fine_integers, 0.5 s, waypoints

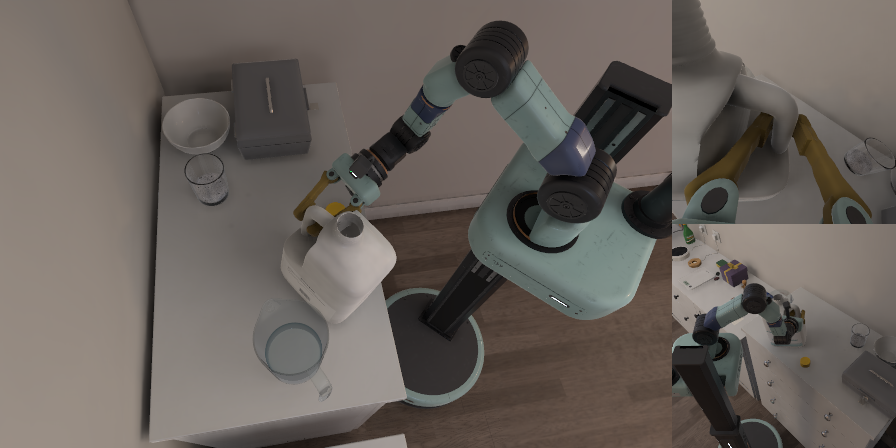R 275 -317 193, 90 -27 -35, -28 -96 3, 21. Camera 558 -91 832, -42 -25 -87, -58 81 4
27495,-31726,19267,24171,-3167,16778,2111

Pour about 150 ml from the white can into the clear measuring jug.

27307,-31565,19987,24289,-3501,17082,0
